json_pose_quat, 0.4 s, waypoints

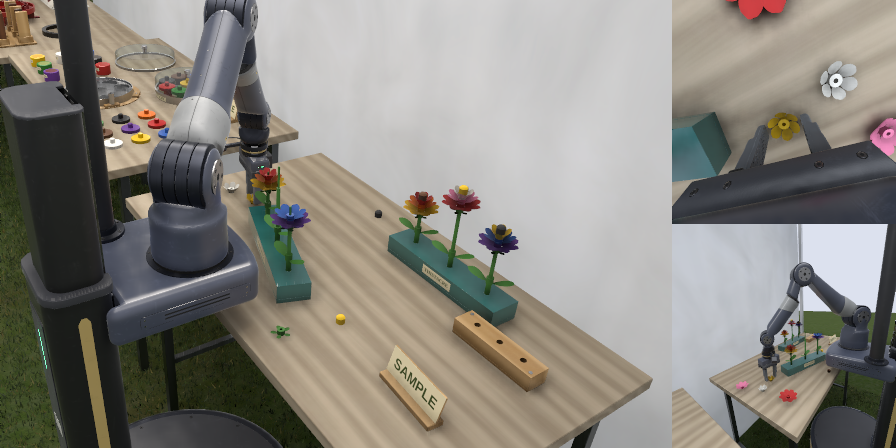R 393 356 27, 0 0 -100, 19 98 0, 48. Base. Camera -359 -1013 876, 52 69 -51, 82 -57 6
{"arm": {"position": [0.393, 0.356, 0.027], "rotation": [0.000, -0.094, -0.996, -0.002], "gripper": 0.048}, "base": [0.000, 0.000, 0.000]}

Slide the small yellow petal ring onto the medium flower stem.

{"arm": {"position": [0.392, 0.356, 0.025], "gripper": 0.045}}
